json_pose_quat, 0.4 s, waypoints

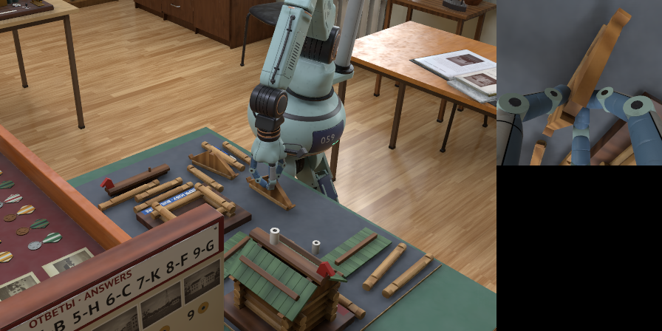R 208 -399 70, 0 5 -100, 3 -100 -5, 10, tips 0 -18 146, 9 7 143, -7 7 144. Base. Camera 1205 -1325 965, -65 55 -53, 64 77 2
{"arm": {"position": [0.208, -0.399, 0.070], "rotation": [0.027, -0.999, -0.017, 0.000], "gripper": 0.010, "thumb": [0.000, -0.018, 0.146], "index": [0.009, 0.007, 0.143], "middle": [-0.007, 0.007, 0.144]}, "base": [0.000, 0.000, 0.000]}

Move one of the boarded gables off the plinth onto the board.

{"arm": {"position": [0.209, -0.399, 0.062], "gripper": 0.000, "thumb": [0.000, -0.008, 0.142], "index": [0.008, 0.000, 0.141], "middle": [-0.007, -0.001, 0.142]}}
